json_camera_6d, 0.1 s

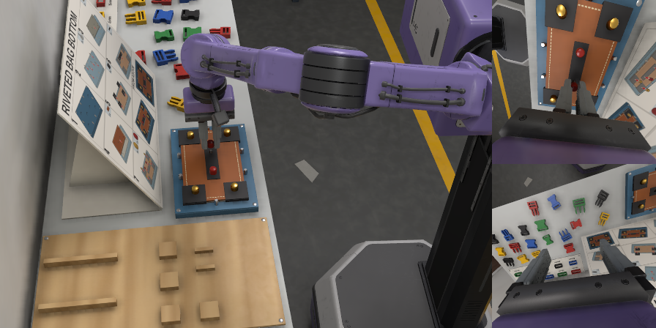R -146 -401 1446, -1 71 71, 4 71 -70, 94. L -72 -48 1370, -1 71 71, -99 7 -8, 14. Base. Camera 1848, 1 -70 -71
{"right": {"position": [-0.146, -0.401, 1.446], "rotation": [0.999, -0.023, 0.035, 0.041, 0.709, -0.704], "gripper": 0.094}, "left": {"position": [-0.072, -0.048, 1.370], "rotation": [0.112, 0.705, -0.700, -0.994, 0.075, -0.084], "gripper": 0.014}, "base": [0.000, 0.000, 0.000]}

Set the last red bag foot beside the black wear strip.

{"right": {"position": [-0.147, -0.401, 1.446], "rotation": [0.999, -0.024, 0.034, 0.041, 0.709, -0.704], "gripper": 0.094}, "left": {"position": [-0.072, -0.039, 1.379], "rotation": [0.112, 0.705, -0.700, -0.994, 0.074, -0.085], "gripper": 0.000}, "base": [0.000, 0.000, 0.000]}
